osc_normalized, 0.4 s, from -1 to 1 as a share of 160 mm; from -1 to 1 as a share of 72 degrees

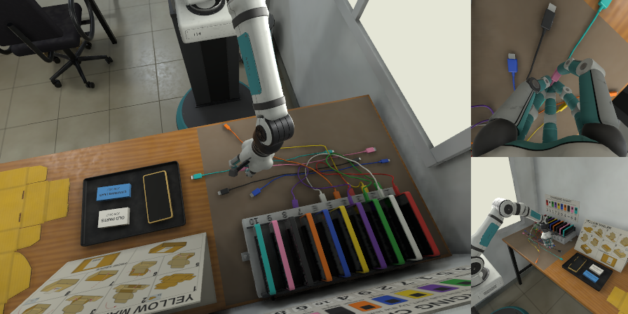R 671 33 869, -2 -21 -98, -92 39 -6, 2, tips 0 -7 148, 34 -12 146, 8 8 146, -3 8 151, -8 -1 151. Base. Camera 930 -48 1599, -38 6 -92, 20 98 -2

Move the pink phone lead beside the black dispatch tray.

[0.001, 0.001, -0.001, 0.000, 0.000, 0.000, 1.00, 0.000, 0.000, 0.000, 0.000, 0.000, 0.000, 0.000, 0.000, 0.000, 0.000, 0.000, 0.000, 0.000, 0.000, 0.000, -0.006, -0.158, 0.000]
